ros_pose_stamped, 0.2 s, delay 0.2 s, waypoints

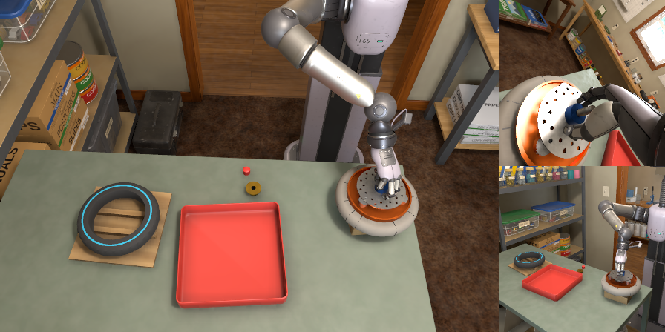R 567 -5 141, 0 0 -100, 96 30 -1, 44, tips 13 11 104, 20 67 105, 5 67 105, -8 34 55. Base. Camera 1129 -301 984, -58 -3 -81, -5 100 0
pose: {position: {x: 0.5667, y: -0.0052, z: 0.1415}, orientation: {x: -0.593, y: -0.805, z: 0.003, w: 0.001}}
gripper: {position: 0.0435}
thumb: {thumb_x: 0.0126, thumb_y: 0.0111, thumb_z: 0.1044}
index: {index_x: 0.0201, index_y: 0.0670, index_z: 0.1051}
middle: {middle_x: 0.0050, middle_y: 0.0674, middle_z: 0.1050}
ring: {ring_x: -0.0083, ring_y: 0.0341, ring_z: 0.0555}
base: {forward: 0.0000, left: 0.0000, turn_left: 0.000}

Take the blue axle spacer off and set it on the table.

pose: {position: {x: 0.5668, y: -0.0052, z: 0.1414}, orientation: {x: -0.594, y: -0.805, z: 0.003, w: 0.000}}
gripper: {position: 0.0305}
thumb: {thumb_x: 0.0126, thumb_y: 0.0170, thumb_z: 0.1044}
index: {index_x: 0.0201, index_y: 0.0616, index_z: 0.1050}
middle: {middle_x: 0.0050, middle_y: 0.0616, middle_z: 0.1050}
ring: {ring_x: -0.0083, ring_y: 0.0340, ring_z: 0.0552}
